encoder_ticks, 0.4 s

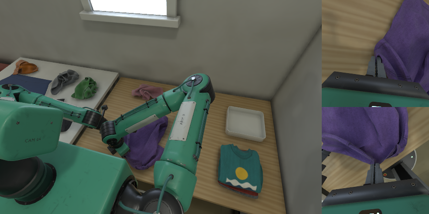R joints 94 6 -113 128 76 -71 154, 313 26 101, 5 0 -100, -50 -86 -2, 2. L joints 75 49 -109 129 43 -61 91, 446 148 38, 30 -21 -93, -6 -98 20, 3. Torso joints 625. Base. Camera 35 -288 871, 60 22 -77, 28 -96 -5
3113,2120,758,3502,2908,1235,3799,2,2903,2605,804,3516,2535,1352,3088,3,625,0,0,2048

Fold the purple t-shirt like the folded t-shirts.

3099,2070,758,3496,2891,1224,3818,0,2900,2625,801,3523,2530,1359,3079,0,625,0,0,2048
